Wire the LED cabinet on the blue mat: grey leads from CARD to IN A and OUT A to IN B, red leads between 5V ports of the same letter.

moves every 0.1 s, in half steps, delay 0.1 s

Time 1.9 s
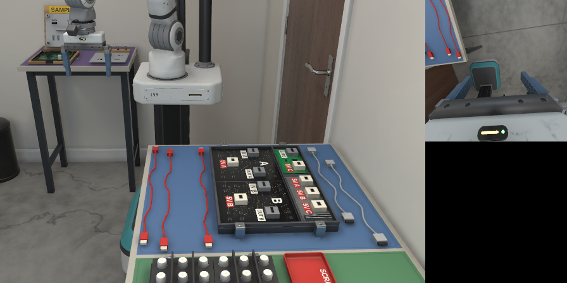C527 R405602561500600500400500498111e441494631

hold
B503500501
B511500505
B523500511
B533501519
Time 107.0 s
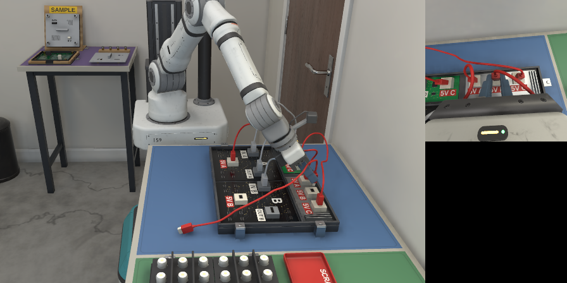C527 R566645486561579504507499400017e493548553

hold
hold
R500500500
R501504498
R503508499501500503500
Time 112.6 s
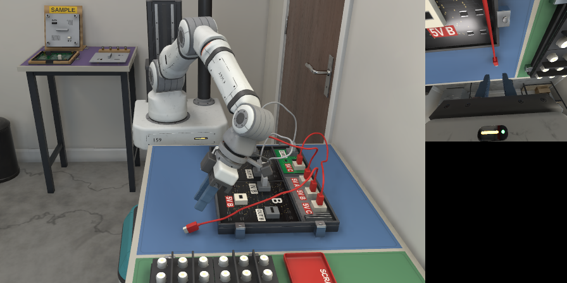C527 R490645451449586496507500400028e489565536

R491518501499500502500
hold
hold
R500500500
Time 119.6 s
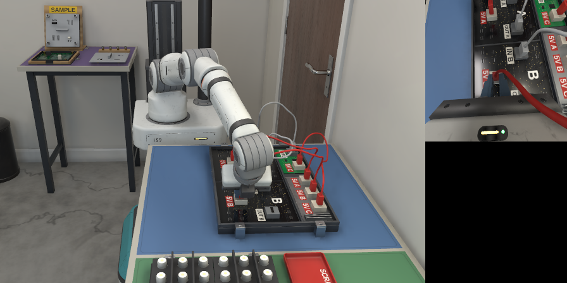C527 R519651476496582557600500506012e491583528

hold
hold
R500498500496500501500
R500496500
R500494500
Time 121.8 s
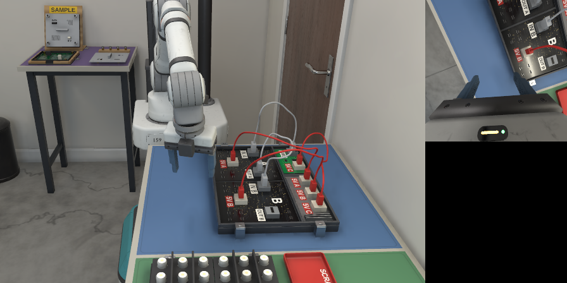C527 R487629469505597523597500475083e471550543

R463458511495512503500
R484480505497506501500
R495492503
hold
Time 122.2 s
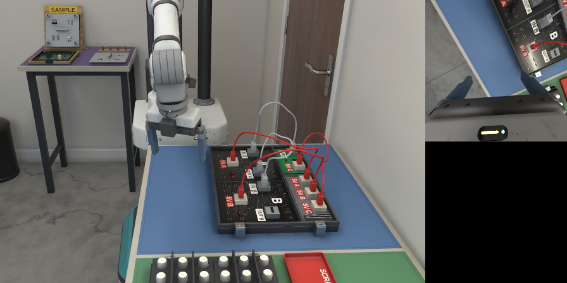C527 R480622471506598518595500468111e466542550

R500500500
hold
hold
hold
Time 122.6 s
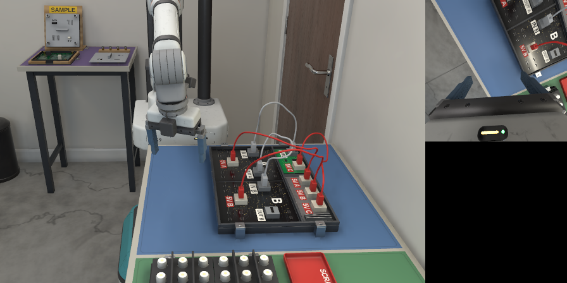C527 R480622471506598518595500468111e466542551

hold
hold
hold
hold
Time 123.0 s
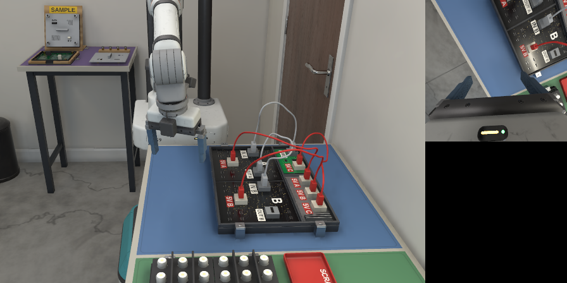C527 R480622471506598518595500468111e466542550

hold
hold
hold
hold
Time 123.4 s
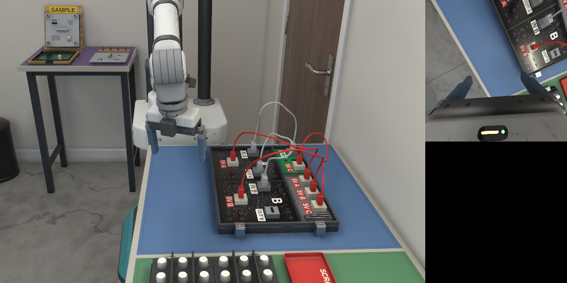C527 R480622471506598518595500468111e466542550

done
